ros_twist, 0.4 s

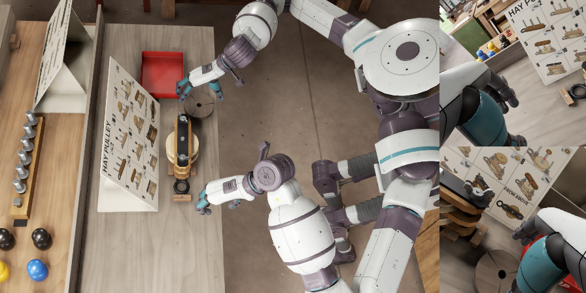R 686 -198 76, 0 -1 -100, 100 -1 0, 119, tips 21 -14 152, 34 130 154, 9 130 155. L 649 278 206, 0 0 -100, -99 -11 0, 50, tips 21 -23 153, 33 -93 155, 9 -93 154. Base. Camera 779 853 1507, -9 -51 -86, -100 4 8

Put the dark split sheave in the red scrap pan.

right_twist: {linear: {x: 0.001, y: 0.001, z: -0.093}, angular: {x: 0.00, y: 0.00, z: 0.00}}
right_gripper: {position: 0.119}
right_thumb: {thumb_x: 0.000, thumb_y: 0.000, thumb_z: 0.000}
right_index: {index_x: 0.000, index_y: 0.000, index_z: 0.000}
right_middle: {middle_x: 0.000, middle_y: 0.000, middle_z: 0.000}
left_twist: {linear: {x: 0.000, y: 0.000, z: 0.000}, angular: {x: 0.00, y: 0.00, z: 0.00}}
left_gripper: {position: 0.050}
left_thumb: {thumb_x: 0.000, thumb_y: 0.000, thumb_z: 0.000}
left_index: {index_x: 0.000, index_y: 0.000, index_z: 0.000}
left_middle: {middle_x: 0.000, middle_y: 0.000, middle_z: 0.000}
cmd_vel: {linear: {x: 0.000, y: 0.000}, angular: {z: 0.000}}
